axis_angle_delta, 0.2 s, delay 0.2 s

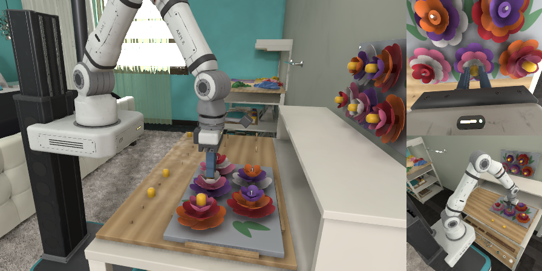R 570 -226 850, 0 0 -100, -3 -100 0, 19. Base. Camera 647 -823 1148, -16 94 -32, 99 17 1

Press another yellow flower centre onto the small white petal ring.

position: 0.0 0.0 0.0; rotation: -0.38 -0.78 -0.50 0.1; gripper: 3.4
